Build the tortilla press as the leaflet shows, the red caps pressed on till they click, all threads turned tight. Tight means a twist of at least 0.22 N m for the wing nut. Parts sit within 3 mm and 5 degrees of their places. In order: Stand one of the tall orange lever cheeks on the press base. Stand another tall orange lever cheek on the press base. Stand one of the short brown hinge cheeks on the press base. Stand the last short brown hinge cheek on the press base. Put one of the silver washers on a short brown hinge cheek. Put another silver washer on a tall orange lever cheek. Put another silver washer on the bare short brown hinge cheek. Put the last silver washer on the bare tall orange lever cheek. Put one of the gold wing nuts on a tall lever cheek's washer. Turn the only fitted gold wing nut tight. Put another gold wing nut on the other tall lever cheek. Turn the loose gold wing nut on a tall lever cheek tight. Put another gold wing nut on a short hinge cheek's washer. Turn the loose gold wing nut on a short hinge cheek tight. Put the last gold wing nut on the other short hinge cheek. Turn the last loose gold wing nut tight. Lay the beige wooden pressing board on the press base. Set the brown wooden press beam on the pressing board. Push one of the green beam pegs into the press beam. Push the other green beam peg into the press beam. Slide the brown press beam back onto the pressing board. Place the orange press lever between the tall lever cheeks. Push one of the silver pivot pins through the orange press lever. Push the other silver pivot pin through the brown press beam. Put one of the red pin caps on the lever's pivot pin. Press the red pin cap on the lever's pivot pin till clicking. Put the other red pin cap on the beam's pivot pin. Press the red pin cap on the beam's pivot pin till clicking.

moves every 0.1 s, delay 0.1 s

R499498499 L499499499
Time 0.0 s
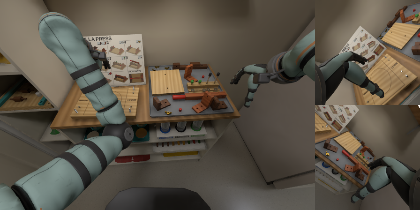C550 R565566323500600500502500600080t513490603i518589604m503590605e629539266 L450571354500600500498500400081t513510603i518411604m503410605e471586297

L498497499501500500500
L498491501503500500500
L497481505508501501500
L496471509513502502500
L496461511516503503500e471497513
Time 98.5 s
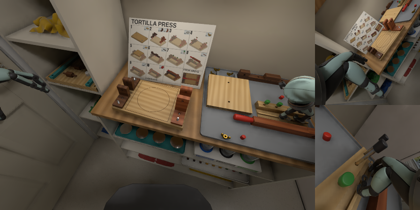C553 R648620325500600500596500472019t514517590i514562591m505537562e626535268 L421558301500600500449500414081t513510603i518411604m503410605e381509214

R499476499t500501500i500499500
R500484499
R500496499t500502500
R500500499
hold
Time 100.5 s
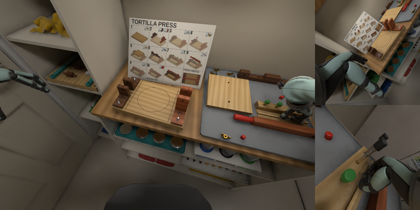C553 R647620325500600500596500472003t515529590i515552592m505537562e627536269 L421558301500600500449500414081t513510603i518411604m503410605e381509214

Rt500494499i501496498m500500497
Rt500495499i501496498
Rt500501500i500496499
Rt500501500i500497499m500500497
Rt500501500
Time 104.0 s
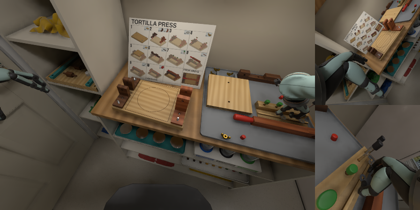C553 R642618326500600500596500473017t514519591i514560592m505537562e626534269 L421558301500600500449500414081t513510603i518411604m503410605e381509214

R500505499
hold
hold
Rt500502500i500497500
Rt501508500i501492500
Rt501512500i501489500
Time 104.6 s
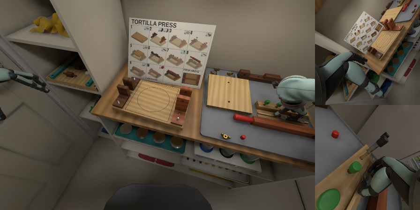C553 R642620326500600500596500473016t514519591i514559591m505537562e626536270 L421558301500600500449500414081t513510603i518411604m503410605e381509214

Rt500505500i500498500
Rt500500499i500499499m500500499
Rt500501497i501497497m500500497
Rt500501498i501496498
Rt500503499m500500497
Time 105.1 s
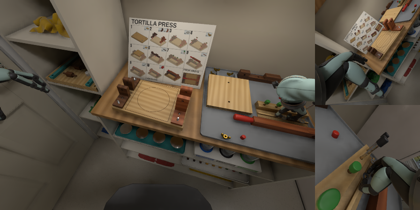C553 R642620326500600500596500473008t514524590i515554591m505537561e626536270 L421558301500600500449500414081t513510603i518411604m503410605e381509214

Rm500500497
Ri500496499
Rm500500497
R499497499
R495486501500498500500
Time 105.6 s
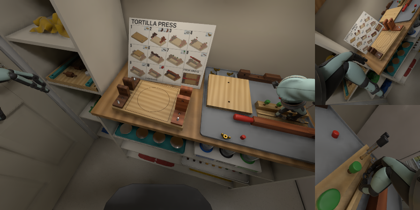C553 R642620326500600500596500473008t514524590i515553591m505537557e626536270 L421558301500600500449500414081t513510603i518411604m503410605e381509214

R488474503500493500500m500501498
R472469508500483500500
R456469512500474500500
R449469515500470500500
R447471516500469501500
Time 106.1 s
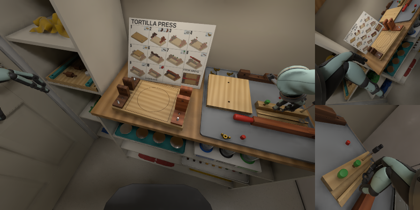C553 R630608330500600500600500497009t514524591i515553591m505538554e626530267 L421558301500600500449500414081t513510603i518411604m503410605e381509214

R446474517500468501500e494489506
R446478517500468500500
R444484517499468500500
R442489518499468501500
R441493518500469501500
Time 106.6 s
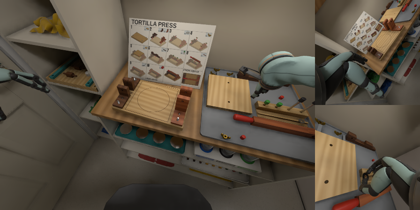C553 R600596340501600500583499555009t514524591i515553591m505538554e623526271 L421558301500600500449500414081t513510603i518411604m503410605e381509214

R441497518500469501500
R441499518500468501500
R442500518500468501500
R442500518500469501500e479506525
R441500518500469502500e478506524
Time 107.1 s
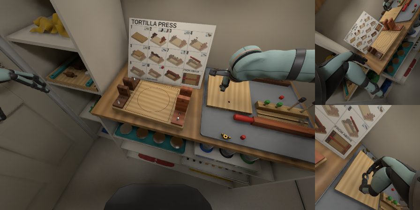C553 R567594351501600499536500593009t514524591i515553591m505538554e615529284 L421558301500600500449500414081t513510603i518411604m503410605e381509214

R442500518500469502500e476510524
R446502517501471501500e475512523
R463512511501480501500
R482519505500490501500
R494514502500496501500
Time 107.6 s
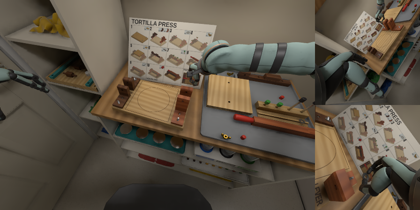C553 R539596360501600500485500599009t514524591i515553591m505538554e602533296 L421558301500600500449500414081t513510603i518411604m503410605e381509214

hold
hold
hold
R501499499
hold
hold
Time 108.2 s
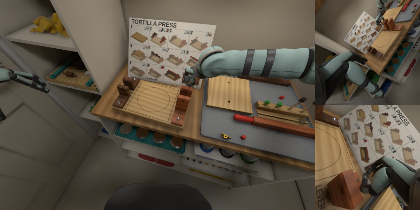C553 R537600360500600500481500598009t514524591i515553591m505538554e601536297 L421558301500600500449500414081t513510603i518411604m503410605e381509214

R502499499
hold
hold
hold
R500504500t501506498i501494498
R500509500t501508497i501493497
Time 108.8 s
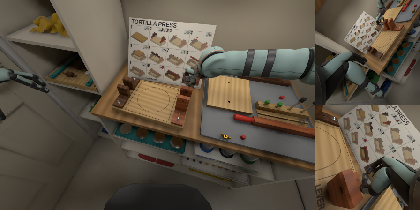C553 R537600360500600500481500598009t514524591i515553591m505538554e601536297 L421558301500600500449500414081t513510603i518411604m503410605e381509214

R500513500m500500499
R500516499t501509496i502492496
R500514499
R501509499
R501505499
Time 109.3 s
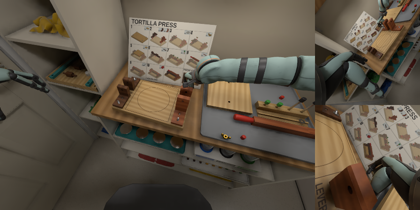C553 R537608361500600499481501598009t515524591i515553592m505538553e600541298 L421558301500600500449500414081t513510603i518411604m503410605e381509214

R500502498
R500501498
R500500499
hold
hold
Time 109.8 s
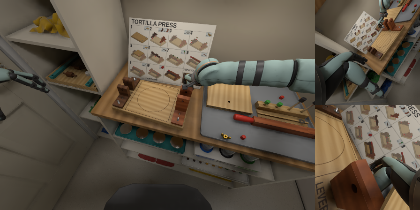C553 R537610361500600500482500598008t515525590i516553591m505538553e600542298 L421558301500600500449500414081t513510603i518411604m503410605e381509214

R501500499
hold
R501500499
R501501499
R501501499
hold
R500500499
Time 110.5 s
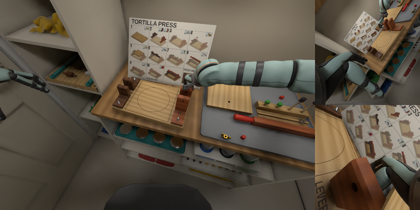C553 R538611361500600500481500598008t515525591i516553591m505538553e601543298 L421558301500600500449500414081t513510603i518411604m503410605e381509214

hold
hold
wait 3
R499498498
hold
hold
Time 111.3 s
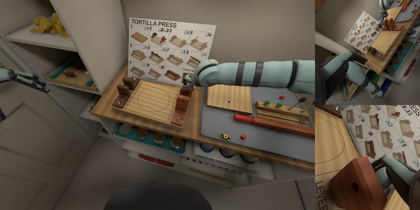C553 R537611361500600500482500598008t515525591i516553592m505538553e600543298 L421558301500600500449500414081t513510603i518411604m503410605e381509214

hold
R499499498
R499501498
R500503499
R500503499
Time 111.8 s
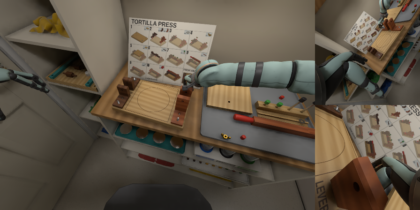C553 R537612361500600500482500598008t515525591i516553592m505538553e600543298 L421558301500600500449500414081t513510603i518411604m503410605e381509214

R499502499
hold
hold
hold
Rt501506498i500494497
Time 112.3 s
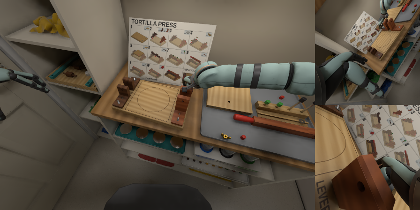C553 R537613361500600499481501598008t515525591i516553592m505538553e600544298 L421558301500600500449500414081t513510603i518411604m503410605e381509214

Rt500502499i500498499
Rt500499500i500501500
Rt500498500
Ri500503500
Rt499497500i499504500m500499503
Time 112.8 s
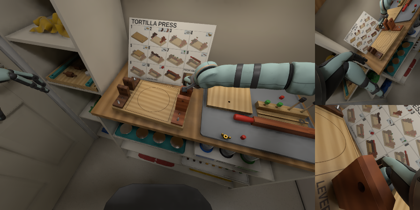C553 R537613361500600500481500598009t515524591i515554592m505538553e600544298 L421558301500600500449500414081t513510603i518411604m503410605e381509214

Ri499504500m500500505
Rm500500505
R501496498t500499500m500500505
R502485498m500499504
R506476495500503500500t500497500i499502500m500499503
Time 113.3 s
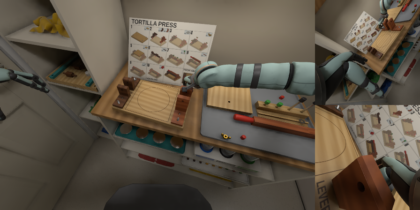C553 R537613361500600500481500598014t514521591i514558592m505537559e600544298 L421558301500600500449500414081t513510603i518411604m503410605e381509214

R520481482500511500500m500500502
R535490469500518500500
R544496463500522500500e529487475
R547498461500524500500e526488474
R548499463500524500500
